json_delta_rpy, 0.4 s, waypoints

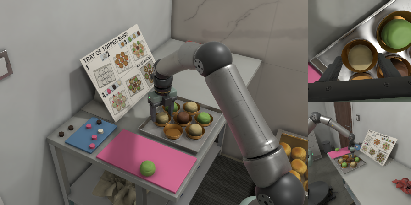R 586 -226 42, 0 0 -100, -36 -93 0, 73. Base. Camera -30 603 863, 50 -63 -59, -78 -62 0

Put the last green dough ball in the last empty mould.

{"arm": {"position": {"x": -27.9, "y": 39.1, "z": 30.0}}}
